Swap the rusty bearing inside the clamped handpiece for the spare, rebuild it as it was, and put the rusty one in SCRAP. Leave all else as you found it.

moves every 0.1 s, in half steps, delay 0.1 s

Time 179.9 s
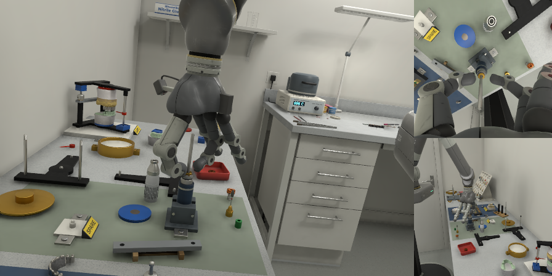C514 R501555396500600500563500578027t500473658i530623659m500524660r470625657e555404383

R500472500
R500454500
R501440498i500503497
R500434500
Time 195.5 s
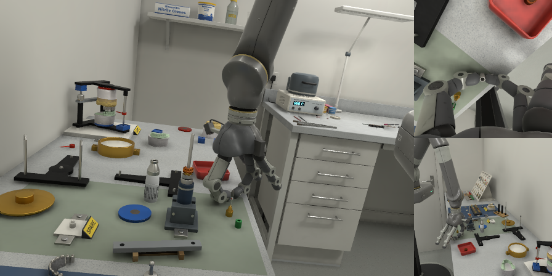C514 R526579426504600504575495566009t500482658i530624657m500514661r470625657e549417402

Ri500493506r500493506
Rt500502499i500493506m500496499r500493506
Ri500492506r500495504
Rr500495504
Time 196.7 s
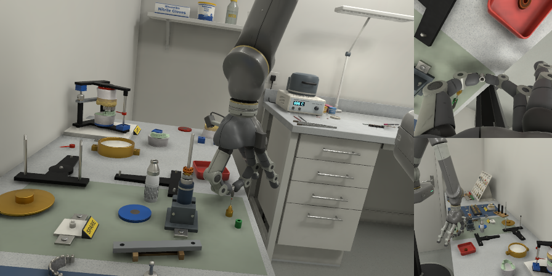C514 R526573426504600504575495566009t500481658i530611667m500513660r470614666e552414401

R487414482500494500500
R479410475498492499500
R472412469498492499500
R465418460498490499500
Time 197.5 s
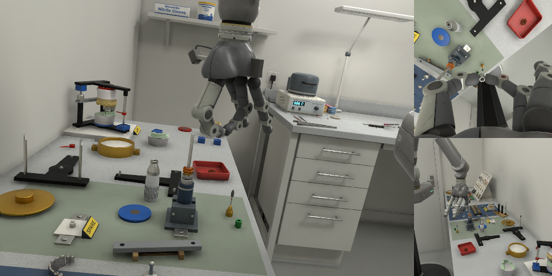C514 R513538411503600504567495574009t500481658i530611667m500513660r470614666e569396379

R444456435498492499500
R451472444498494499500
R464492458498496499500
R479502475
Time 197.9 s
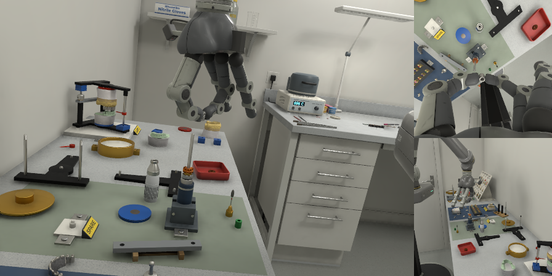C514 R502530398503600505563494577009t500481658i530611667m500513660r470614666e570394372

hold
R498500499
hold
hold
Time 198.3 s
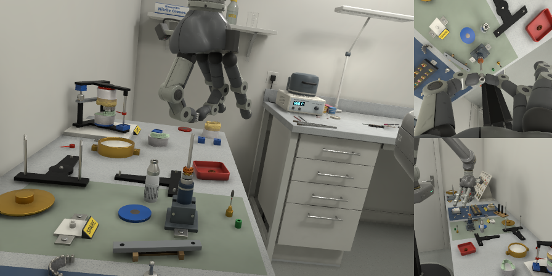C514 R501530395504600504563494578009t500481658i530611667m500513660r470614666e568395372

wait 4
Rt500502500i500499501m500496498
hold
hold
R500516500t500503499i500498501m500495497r500499501e495504513
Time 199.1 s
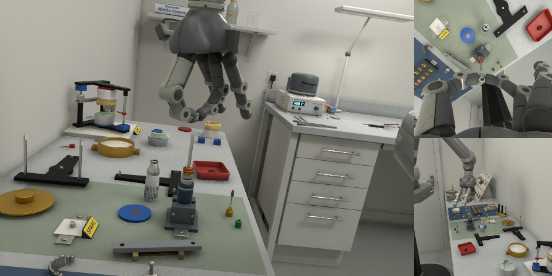C514 R501531396503600504563495578008t500481658i530611668m500513660r470614666e568395372

R500532500i500497502r500497502
R500532500t500504499i500495503m500494497
R500524500i500494503r500498501
R503532499r500497502
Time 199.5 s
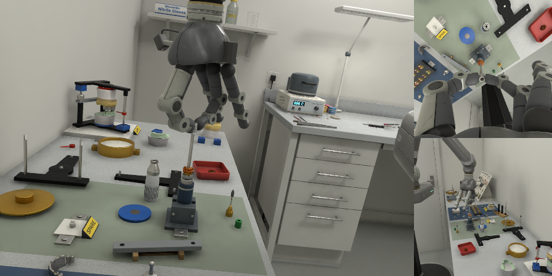C514 R501535396504600504563495578008t500481658i530609669m500512660r470612667e565396375

R502544501i500495502r500495503
R500552500
R500554500
R500544500t500503498i500499501r500497502
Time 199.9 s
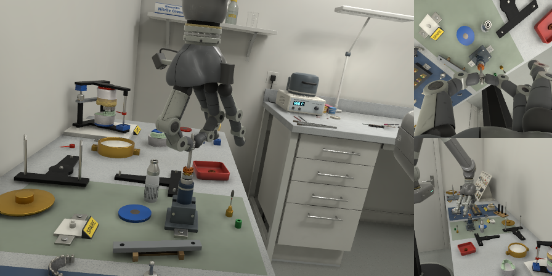C514 R501543396504600504563495578007t500482659i530602672m500512660r470608670e560400378

R500532500
R500518500
hold
hold
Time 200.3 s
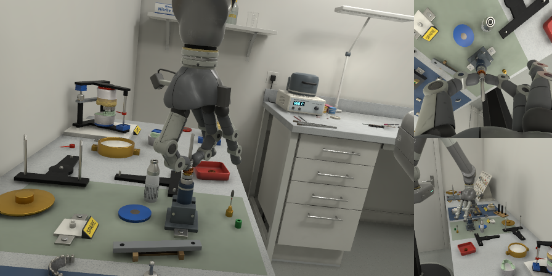C514 R501552395504600504563495578007t500482658i530601673m500512660r470604672e555403381

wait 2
Rt500502500m500497499
Rt500501500m500499500
Rt500498500m500501500
Rt500497500m500503500
Rt500496500m500504500
Rt500493500i500507496m500508499r500506496
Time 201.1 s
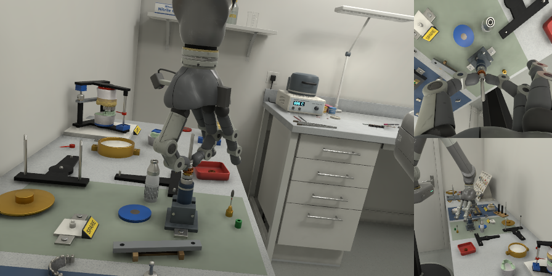C514 R501552395503600504563495578011t500480658i530600674m500514660r470604672e555403380

Rt500495500i500515491m500506500r500513491
Rt500498500i500518488r500513491
Rt500501500i500515489r500513490
Ri500510492r500509492
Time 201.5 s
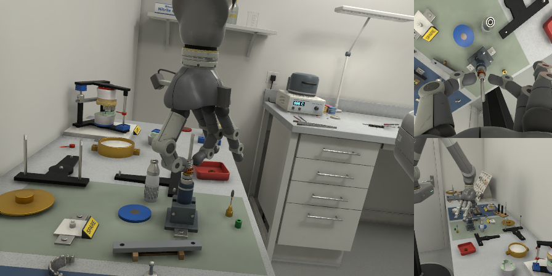C514 R501552396503600504563495578022t500475658i530613666m500521660r470614666e555403381

Ri500507495r500507494
R500498500
hold
hold
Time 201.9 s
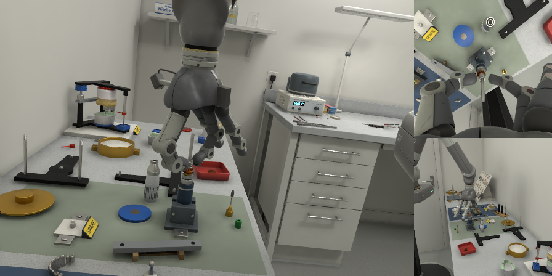C514 R501552396503600504563495578021t500476658i530624658m500521660r470624657e555403380

hold
R500498500
R500490500i500500499
R500476500
R502460501i500501499
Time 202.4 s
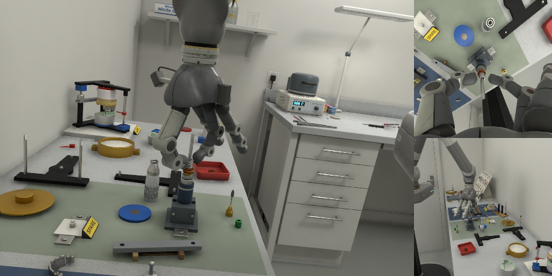C514 R501550395503600504563495578021t500476658i530623658m500521660r470624657e555402380

R500448500
R501442498
R501444498
R509456500
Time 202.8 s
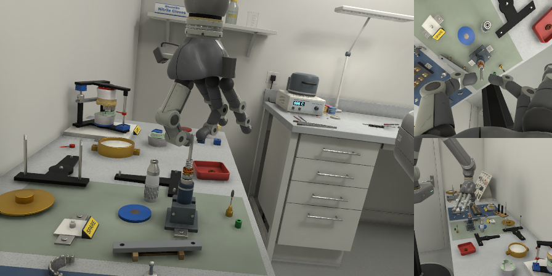C514 R501539395503600504563495578021t500476658i530625656m500521660r470624657e562398376

R526474503
R547500501
R568526501
R574548502500500500500
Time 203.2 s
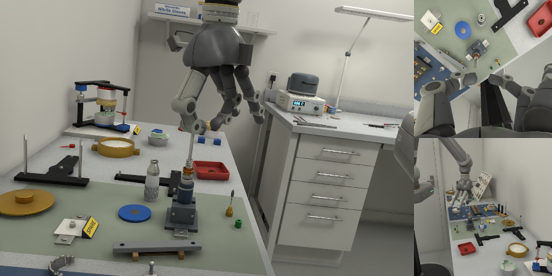C514 R508536396503600504563495578021t500476658i530625657m500521660r470624657e569394372

R569564503e497504521
R558576502
R547584501
R534588500
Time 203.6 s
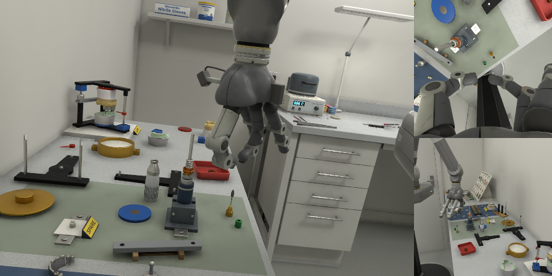C514 R521548396503600504563495578021t500476658i530625657m500521660r470624657e569395376

R523590499
R513580500
R507560499
R503534499
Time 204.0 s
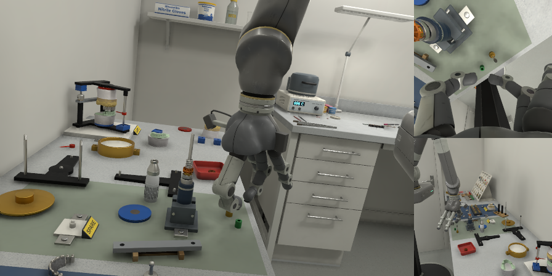C514 R527569396504600504563495578021t500476658i530625657m500521660r470624657e553404384

R500512500
hold
hold
hold
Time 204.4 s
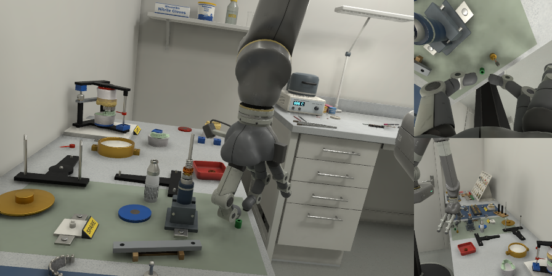C514 R527572396503600504563495578021t500476658i530625657m500521660r470624657e548407384

hold
hold
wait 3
R504510502
R503522504
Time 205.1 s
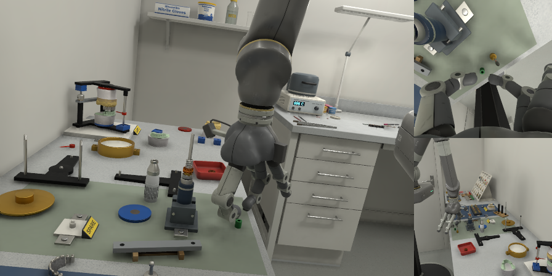C514 R527572396503600504563495578021t500476658i530625657m500521660r470624657e548407384

R501532503
R500534500
R500522500
hold
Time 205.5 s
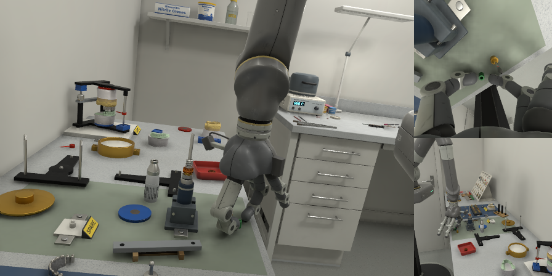C514 R528579397504600504563495578021t500476658i530625657m500521660r470624657e542412385

hold
hold
hold
Rt500505500m500495500
hold
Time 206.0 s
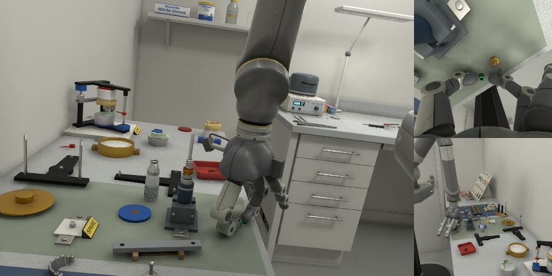C514 R528579397503600504563495578021t500477658i530625657m500521660r470624657e541413385

Rt500505500m500495500
Rt500504500m500495500
Rt500503500m500495500
Rt500499500m500499500
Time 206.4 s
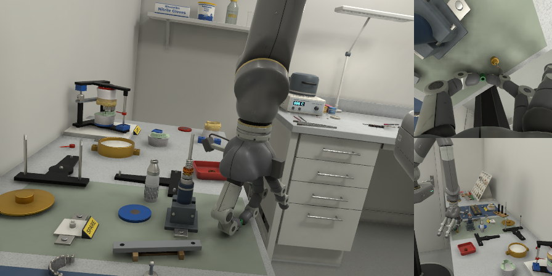C514 R528579397503600504563495578010t500482658i530625657m500515660r470624657e541413385

Rt500500499i500497503m500498498r500497502
Ri500493506r500493506
Rt500502499i500493506m500496499r500493506
Ri500494505m500497499r500494505
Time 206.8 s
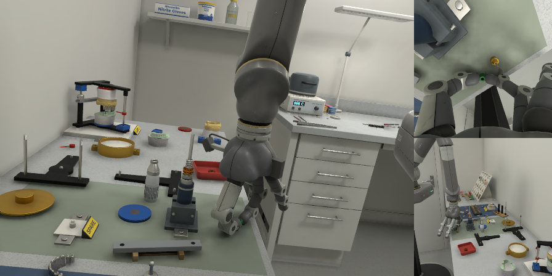C514 R528579397503600504563495578010t500481658i530621660m500514660r470620661e541413385

Ri500494504r500493505
Rt500502499i500495504
Ri500496503r500495503
R500496500i500496503
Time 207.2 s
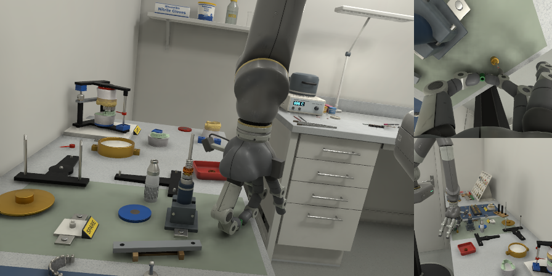C514 R528579397503600504563495578009t500482658i530614665m500514660r470613666e541413385

R500492500i500498501
R500488500
R500486500i500499500
R498472499
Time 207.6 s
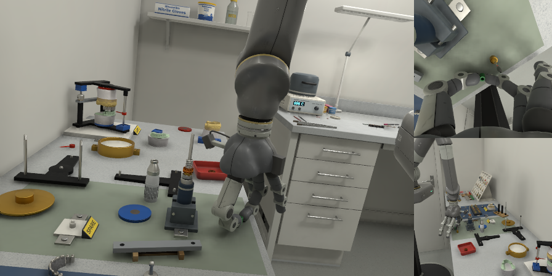C514 R528577397503600504563495578009t500482658i530611667m500514660r470610667e542411384

R496448500
R488428500e578452495
R479414500e584452489
R469410499e577456476
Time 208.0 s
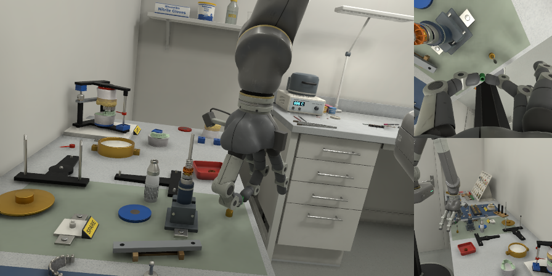C514 R526564397503600505563495578009t500482658i530610668m500514660r470610667e554404383

R458412498
R449414497
R445418497
R440424497
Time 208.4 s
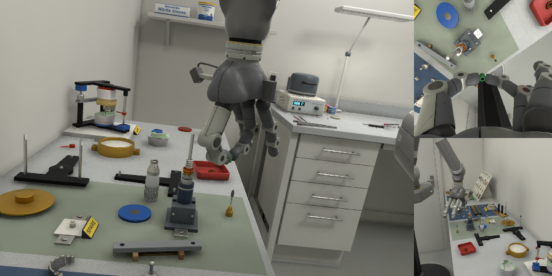C514 R516545396503600505563494578009t500482658i530610667m500514660r470610667e568396376

R433430498
R437446498
R452470496
R471490498
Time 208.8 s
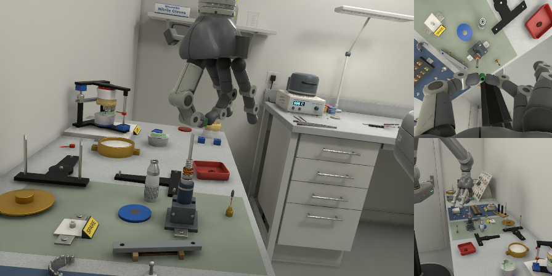C514 R503531396503600504563494578009t500482658i530610667m500514660r470610667e570394372

R488498500
R497500501
hold
hold
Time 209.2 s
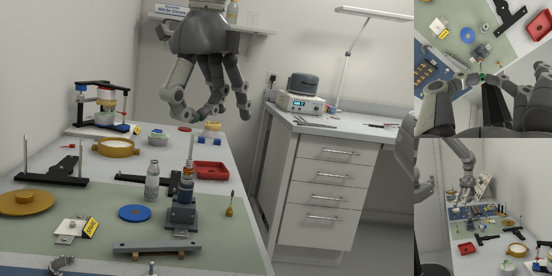C514 R501531396503600504563495578009t500482658i530610667m500514660r470610667e569395373

hold
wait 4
R501516498t500503499i500498502m500496498r500498502
R499532497i500495503r500495503
R498532499i500493504m500495498r500493504
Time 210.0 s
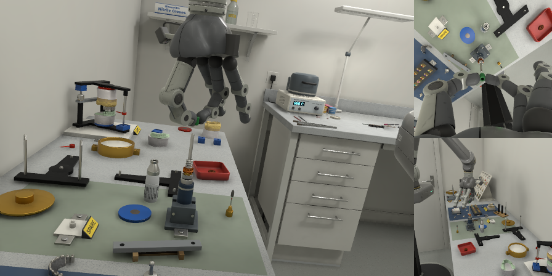C514 R501533395503600504563495578008t500482658i530610668m500513660r470610668e568395373

R500522500i500493504r500493504
R500526500i500495503r500495503
R500534500r500496502
R499540502
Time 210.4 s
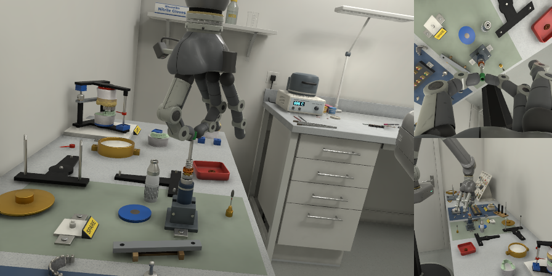C514 R501540395503600504563495578008t500482658i530602673m500513660r470602673e564397376

R500540500e477516522
R501532498
R500522500
R500510500i500499501
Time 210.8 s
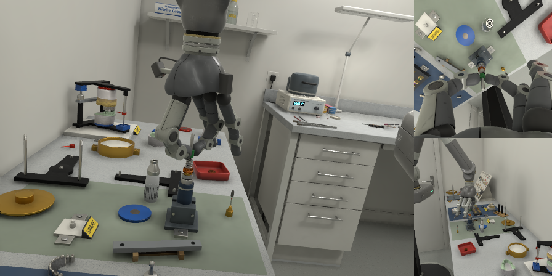C514 R501547395504600504563495578008t500482658i530601673m500513660r470600673e559400380

hold
hold
hold
hold
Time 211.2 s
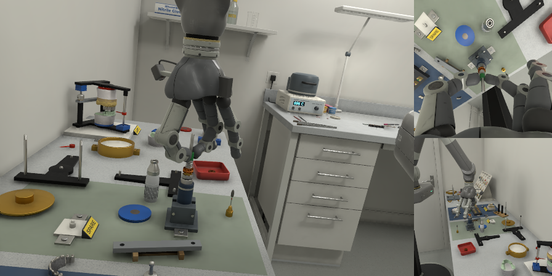C514 R501548395503600504563495578008t500482658i530600674m500513660r470600673e558401380

hold
Rt500501499m500498499
Rt500500499m500499500
Rt500498500m500502500
Rt500497500m500503500
Rt500496500m500504500
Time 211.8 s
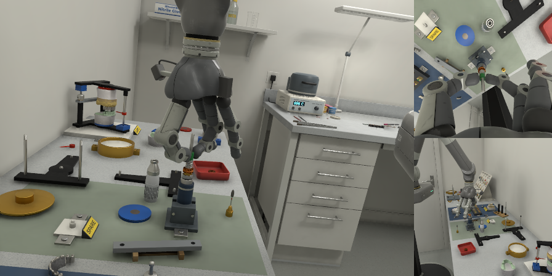C514 R501548395503600504563495578009t500481658i530600674m500514660r470600673e558401380

Rt500493500i500507496m500508500r500507496
Rt500496500i500515490r500514492
Ri500516490r500515491
Ri500515489r500513491
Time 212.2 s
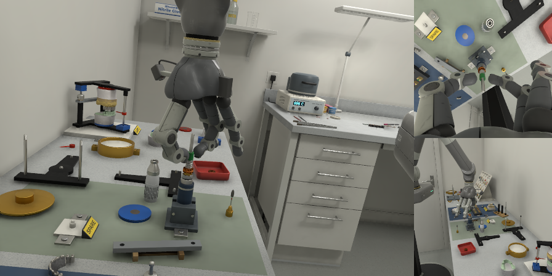C514 R501548395503600504563495578023t500476658i530610668m500522660r470610668e558401380

Ri500511492r500511491
Rr500509493
hold
Ri500505496
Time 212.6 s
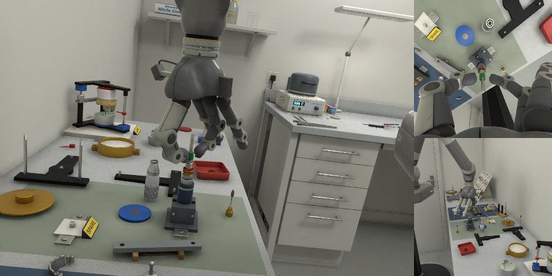C514 R501548395503600504563495578024t500475658i530620661m500523660r470623658e558401380

R500498500i500505496
Ri500503497
hold
R500488500i500501499
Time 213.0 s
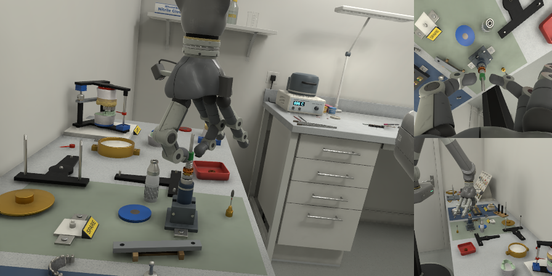C514 R501548395503600504563495578024t500475658i530623658m500523660r470624657e558401380

R500468500i500503497
R500450500
R502440501
R493448508
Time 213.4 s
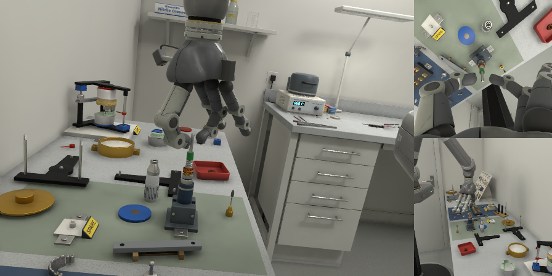C514 R501540395503600504563495578024t500475658i530622659m500523660r470624657e562398377

R480474521i500504496
R463504539497500501500
R447530555
R443548562496500503500
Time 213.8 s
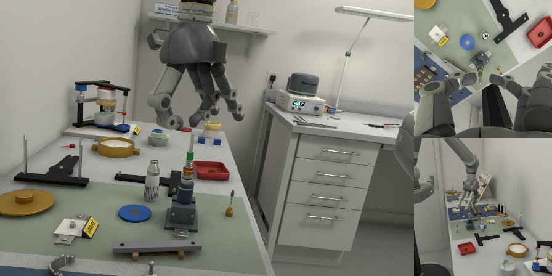C514 R495536401503600503563496578024t500475658i530622659m500523660r470624657e563398378

R444560561e444552565
R456560547498500504500
R473554529
R488536514
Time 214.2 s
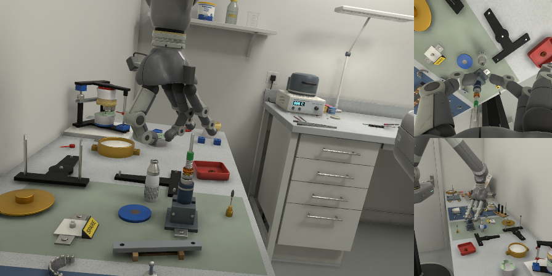C514 R484549413502600501563498578024t500475658i530622659m500523660r470624657e551409391

R496516503
hold
hold
hold
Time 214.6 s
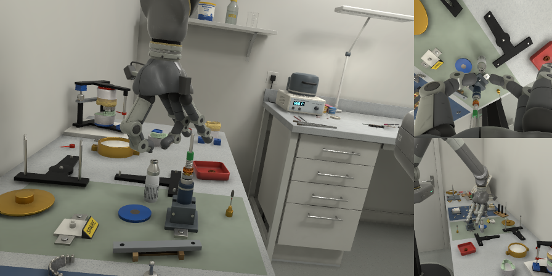C514 R483552414501600501563498578024t500475658i530622659m500523660r470624657e548412393

hold
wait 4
R499518502
R499534502
R500534500
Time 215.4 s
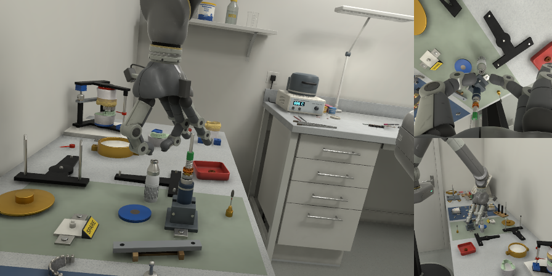C514 R483553414501600501563498578024t500475658i530622659m500523660r470624657e547412393

R500522500
R501510498
hold
R500500500
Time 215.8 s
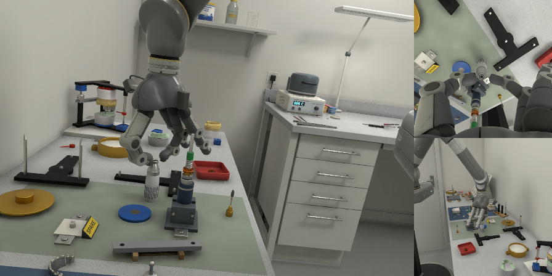C514 R483559414501600501563498578024t500475658i530622659m500523660r470624657e545415395

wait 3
Rt500505500i500503498m500495500
hold
Rm500495500
Rt500503500m500495500
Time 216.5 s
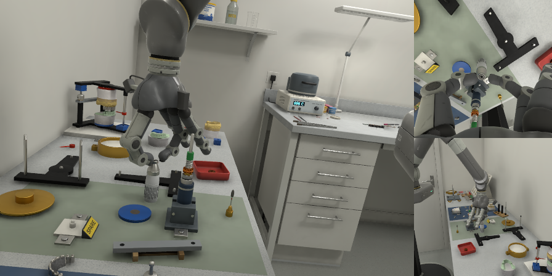C514 R483559414501600501563498578018t500478658i530623658m500520660r470624657e545415395

Rt500503500m500495500
Rt500503500m500495500
Rt500504500m500495500
Rt500500499m500499499
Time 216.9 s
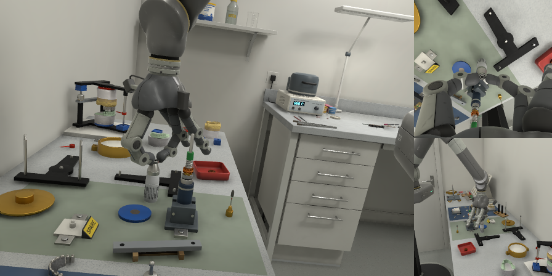C514 R483559414501600501563498578009t500482658i530625657m500514661r470624657e545415395

Ri500496503m500498498r500498501
Ri500494505r500497503
Rt500501499m500498499r500496503
Ri500496504m500498500r500494505
Ri500496503r500495504
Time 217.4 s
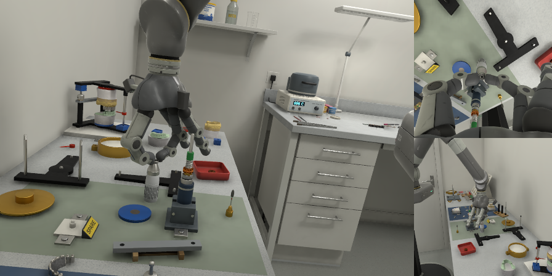C514 R483559414501600501563498578009t500481657i530620661m500513659r470622660e545415395

Rr500496503
Rt500501500
Rt500503499m500496498
Ri500500501
R500498500i500499501
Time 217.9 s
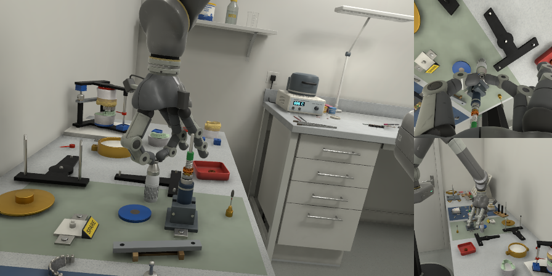C514 R483559414501600501563498578008t500481657i530616664m500513659r470616664e545415395

R500494500r500499501
R499490502t500504499i500500499m500495498
R500486500i500499501m500494498r500498502
R506470494t500505498i500497502r500497502
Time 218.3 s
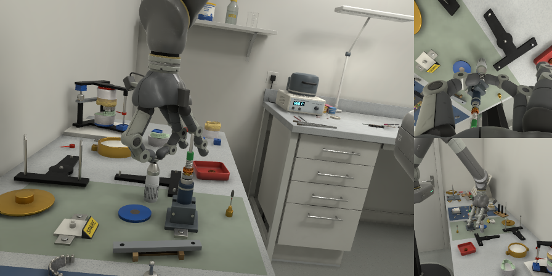C514 R483557414501600501563498578008t500482658i530615665m500513660r470615665e545414394

R516446484t500505497i500496503m500492496
R530426471
R542420457t500507497i500496502m500490495r500497502
R551422448i500496503r500496503e572446448
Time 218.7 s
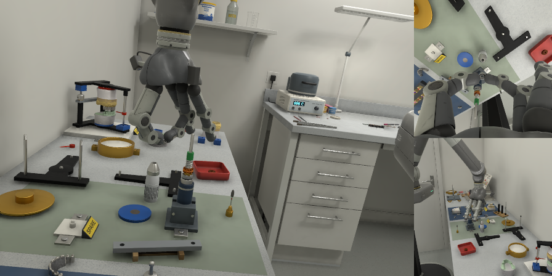C514 R488544409500600502563498578008t500482658i530612667m500513660r470612667e552407389

R555426441t500508496i500496503m500489494r500495503e575450445
R551444448i500496503m500487493e563460448
R541470459
R523490474t500509495m500486493r500496502
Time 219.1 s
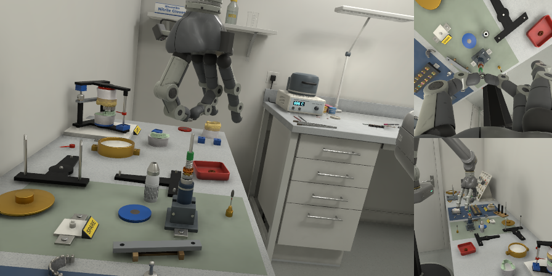C514 R499530398500600502563498578008t500482658i530607671m500513660r470607670e568396376

R508498490i500498501m500485492r500495503
Rt500510494i500498501r500495503
Rt500511494i500497501m500484491r500495502
Rt500511493i500496502m500483490r500496502
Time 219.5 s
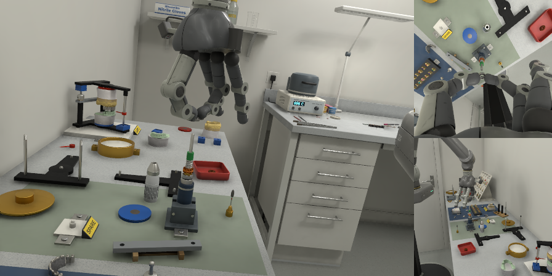C514 R501530395501600501563498578007t500482658i530604672m500513661r470602673e571394374

Ri500495502r500496502
Rt500512493i500494503m500482489r500497502
hold
Ri500496502r500497501
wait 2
R500510500
